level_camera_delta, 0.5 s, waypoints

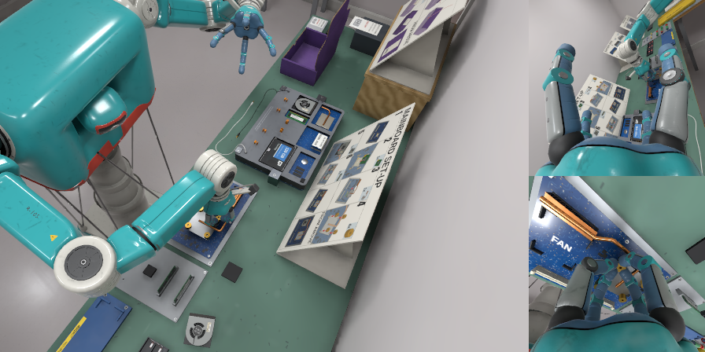R -55 828 411, 0 100 2, -53 1 -85, 9, tips 0 -7 121, 13 0 122, 0 15 123, -8 0 120. L -8 551 728, -7 7 -100, -100 -5 7, 126, tips 0 73 123, 73 0 123, 0 -73 123, -73 0 123. Base. Camera 866, 6 84 54, 100 -8 0

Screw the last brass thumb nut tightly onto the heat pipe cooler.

R498504495499619502491t500512492i476500485m500475484r519500486 L500500499500500500500
